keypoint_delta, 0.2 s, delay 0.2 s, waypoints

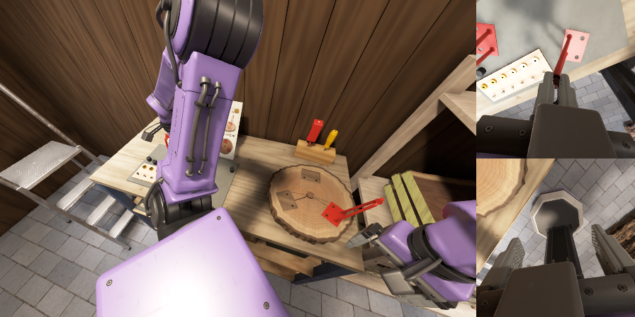R 283 388 47, 0 100 0, 53 0 -85, 94. L -214 451 427, 0 100 0, 56 0 -83, 9. Base. Head 58 49. Camera 665, 0 75 66, 100 0 0

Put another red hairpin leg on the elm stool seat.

R500500500 L502479502493500508503500493 B500500500
